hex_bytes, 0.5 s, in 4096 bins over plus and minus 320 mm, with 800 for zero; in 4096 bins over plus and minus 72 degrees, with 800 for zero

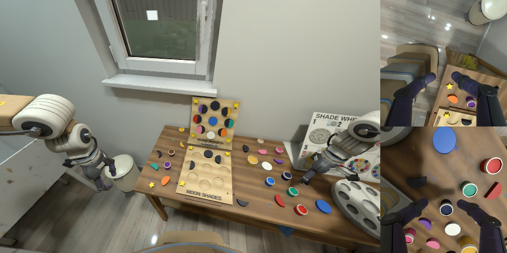R 501 541 250, -1 100 -1, -85 -1 -53, 50, tips 0 -35 146, 0 31 146. L -298 475 211, 0 100 0, -12 0 99, 27, tips 0 22 146, 0 -21 147. Base. Camera 622, 0 69 73, 100 0 0

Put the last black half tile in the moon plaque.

88E6828AE8037FE6E18CF8008008008008008007FD8007FF800800800C98800800800800800800800800800
